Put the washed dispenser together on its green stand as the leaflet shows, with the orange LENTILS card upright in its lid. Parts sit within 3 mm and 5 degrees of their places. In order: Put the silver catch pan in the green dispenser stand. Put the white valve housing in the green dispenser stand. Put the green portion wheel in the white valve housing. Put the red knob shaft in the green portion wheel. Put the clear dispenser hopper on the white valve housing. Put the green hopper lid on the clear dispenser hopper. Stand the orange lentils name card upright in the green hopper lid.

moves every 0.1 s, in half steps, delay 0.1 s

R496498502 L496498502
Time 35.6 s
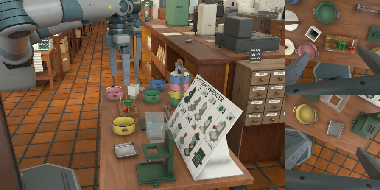C521 R481571481500600500541500409128e416506426 L491577604500600500541500409128e420522650

R496494502 L496494502
R496484502e503486503 L496484502e503490492
R498470501e503472503 L496470500e504474494
R497452499e503456503 L496454500e503460492
R496440500e503446503 L496440502e503450492
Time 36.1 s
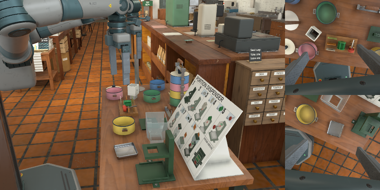C521 R481569481500600500541500409128e416504426 L491575604500600500541500409128e420520650

R496434500e502440504 L496434502e502444490
R496436502e504442505 L498436501e503446492
R496438502e504442505 L496440500e503446492
R496442502e503444503 L496442502e503448492
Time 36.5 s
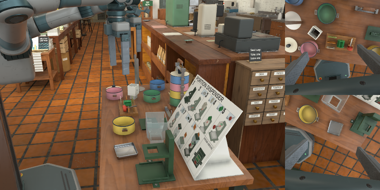C521 R481559481500600500541500409128e415495426 L491565604500600500541500409128e420510650

R498446501e505446502 L496446502e504450494
R496442502e505444502 L496444502e504448494
R496440502e505442502 L496442502e504446494
R496440502e503440503 L496440502e503444492
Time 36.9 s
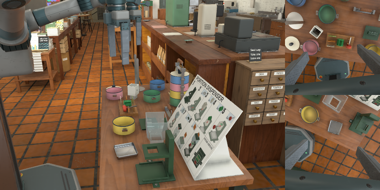C521 R481550481500600500541500409128e415486426 L491556604500600500541500409128e420501650

R496442502e503444503 L496442502e503446492
R496444502e503446503 L496444502e503448492
R496444502e503446503 L496444500e503450492
R497450499e505450502 L496450500e504454494
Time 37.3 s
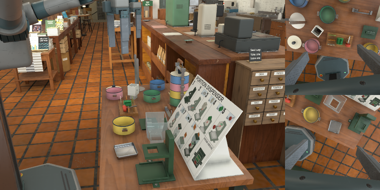C521 R481540481500600500541500409128e415476426 L491546604500600500541500409128e420492650

R497460499e506456499 L496462500e505460496
L496478502
R496488502
hold
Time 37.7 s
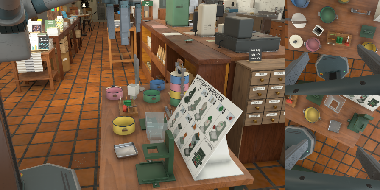C521 R481534481500600500541500409128e416469426 L491540604500600500541500409128e420485650

hold
hold
hold
B502500497
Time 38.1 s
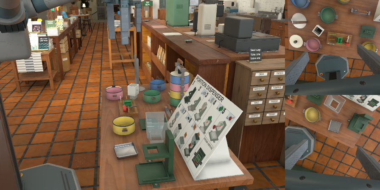C521 R481533481500600500541500409128e416469426 L491540604500600500541500409128e420484650

B511502485
B523504469
B534505454
B541505444
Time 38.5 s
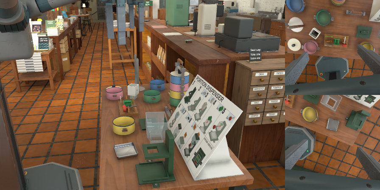C521 R480533475500600500535500406128e413468425 L498539597500600500535500406128e428484649

B545505439
B544505441
B539505447
B530504458
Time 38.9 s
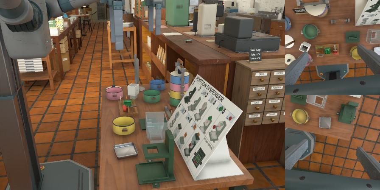C521 R481534459499600500518500402128e405469421 L521540576499600500518500402128e459484639

B518502474
hold
hold
hold
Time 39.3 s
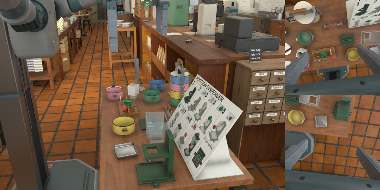C521 R479534453500600500512500401128e400469419 L526540567500600500512500401128e472484633

hold
hold
hold
hold
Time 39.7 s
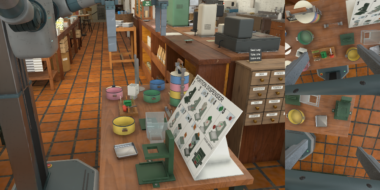C521 R479533453500600500512500401128e400469420 L526540567500600500512500401128e472484633

hold
hold
hold
hold
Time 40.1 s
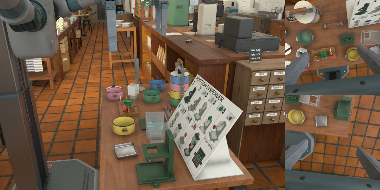C521 R479533453500600500512500401128e400469420 L526539567500600500512500401128e472484633

hold
R485502505
R469508509500498500495
R443526519
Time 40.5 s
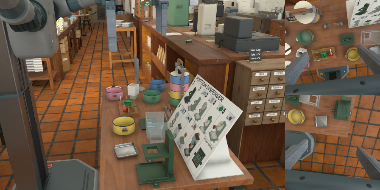C521 R478534453500600500512500401128e400469420 L526540567500600500512500401128e472484633

R426548526500496500497
R423576534500494500500
R435598537500494500500
R455616537500494500500
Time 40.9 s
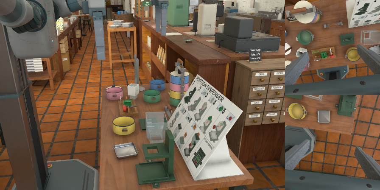C521 R467543457500600500514500401120e394478415 L526539567500600500512500401128e472484633

R473626538500494500495
R489630535501494502500
R502630534501494502500
R512630532500494500500
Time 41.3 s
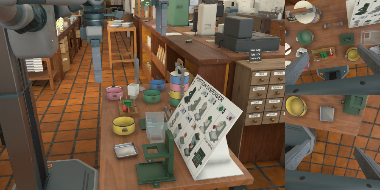C521 R464564463500600500517500402115e395488412 L526539567500600500512500401128e472484633

R520630531499494498495
R524630529499494498500
R527630527
R530630528500496500500
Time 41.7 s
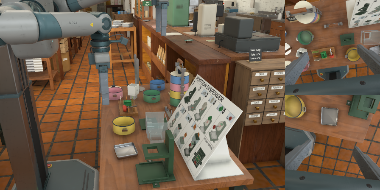C521 R467586467500600500521500402110e403512411 L526540567500600500512500401128e472484633

R528630529500494500500
R528630529
R530630528499494498497
R530630528499494498497
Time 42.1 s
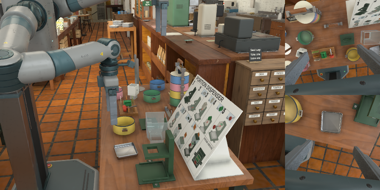C521 R472608472499600501523501403110e408540415 L526539567500600500512500401128e472484633

R529628527
R523624523497496499500
R519614518
R512590512
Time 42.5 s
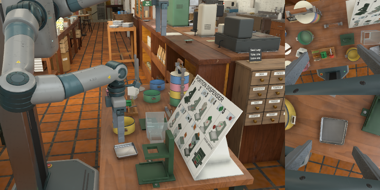C521 R477630476499600501526501403107e411558422 L526539567500600500512500401128e472484633

R505564507
R502534504
R498514501
hold
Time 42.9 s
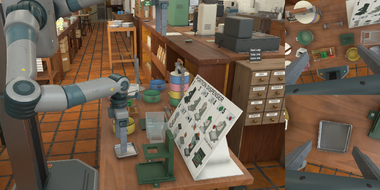C521 R479641477499600500527500404107e411565426 L526539567500600500512500401128e472484633

hold
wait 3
R497496503
R495494504
hold
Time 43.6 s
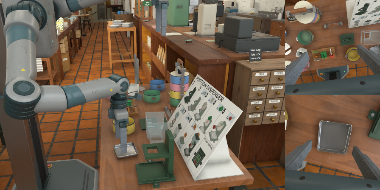C521 R478641477499600500526500404107e411565426 L526539567500600500512500401128e472484633

R496496502
hold
hold
R498504501501498497500
R497514499
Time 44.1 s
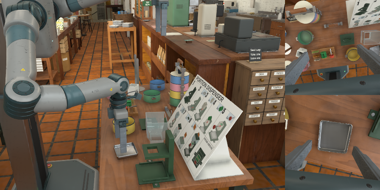C521 R478641477500600500527500404107e411565426 L526539567500600500512500401128e472484633

R497530497
R498540496
R499540498
R498530501
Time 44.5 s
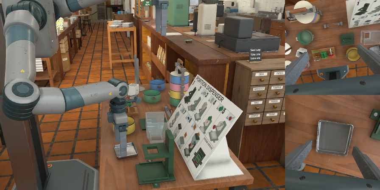C521 R478646476500600500527500404107e410566426 L526539567500600500512500401128e472484633

R498518501
hold
hold
R498498501500500500460
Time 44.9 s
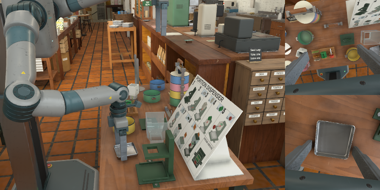C521 R478649476500600500527500404107e409568428 L526539567500600500512500401128e472484633

R498496501500500500460
R498496501500500500460
R498496501500500500490
R498496501499500498490
R498496501499500498490
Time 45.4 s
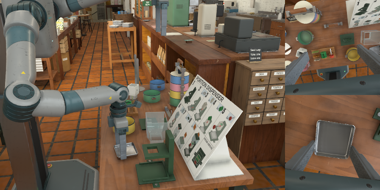C521 R478649476500600501527500404089e409568427 L526539567500600500512500401128e472484633

hold
R499498503500500500500
hold
hold
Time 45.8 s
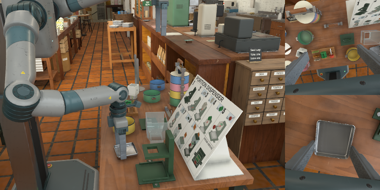C521 R478649476501600500527500404089e409568427 L526539567500600500512500401128e472484633

hold
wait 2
R496484502
R498470501
R498446496500502500500
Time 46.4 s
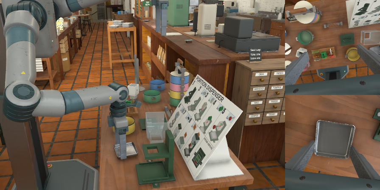C521 R478648476501600500527500404089e409568427 L526539567500600500512500401128e472484633

R500428491500504500500
R501406482500506500500
R503390472500508500500
R506382460500510500500
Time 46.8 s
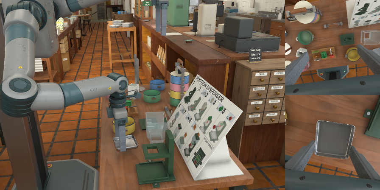C521 R479636474501600500525500403089e410563424 L526539567500600500512500401128e472484633

R510384448501512502500
R510394434501512502500
R513410425499512503500
R512436429498510501500
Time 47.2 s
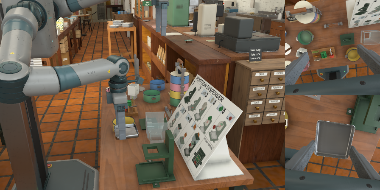C521 R481618465500600501519501402089e410549418 L526539567500600500512500401128e472484633

R511466441500508500500
R505494461499506498500
R502512479
R499514492
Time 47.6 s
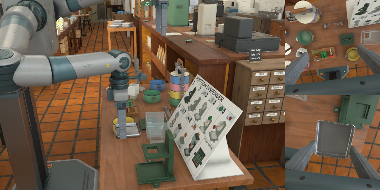C521 R482613456500600501514501401089e408540415 L526539567500600500512500401128e472484633

hold
R498502501
hold
hold
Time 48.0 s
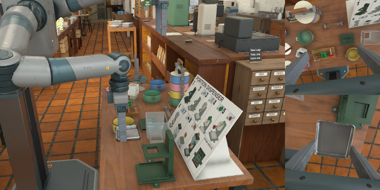C521 R483615455500600500514500401089e407540415 L526539567500600500512500401128e472484633

hold
R498506496
R499520487
R501544473
R504566459e492534508
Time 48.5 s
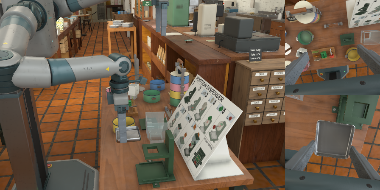C521 R483617454500600500514500401089e407541415 L526539567500600500512500401128e472484633

R505586447
R510598443500500500500
R528594449
R548586461
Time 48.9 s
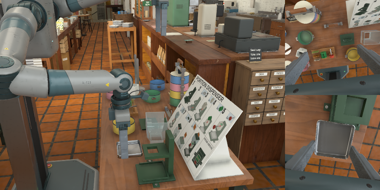C521 R484630446500600501514501401089e406546416 L526539567500600500512500401128e472484633

R569564478
R583542496
R586526506
R579518511
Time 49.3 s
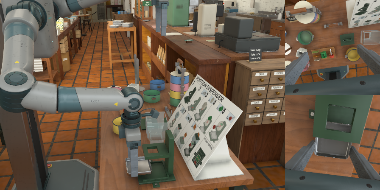C521 R494643441499600501514501401089e412559423 L526539567500600500512500401128e472484633

R557518510
R534516507
R515510504
hold
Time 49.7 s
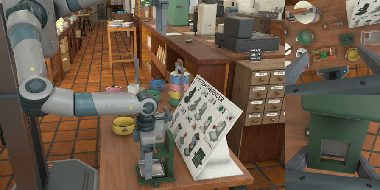C521 R505647442500600501514501401089e421565430 L526540567500600500512500401128e472484633

R501498502
hold
hold
R497498503500500500513
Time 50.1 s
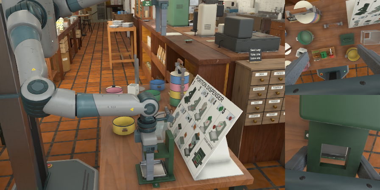C521 R506647442500600500514500401089e422566431 L526539567500600500512500401128e472484633

hold
R496498502
hold
R494490501
R489478500
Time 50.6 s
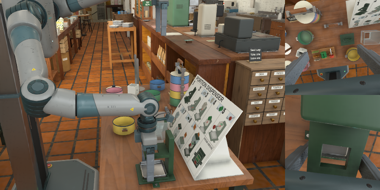C521 R506647442500600500514500401102e422566431 L526539567500600500512500401128e472484633

R479454498
R463426496
R451414508500498500497
R440422528502494499500
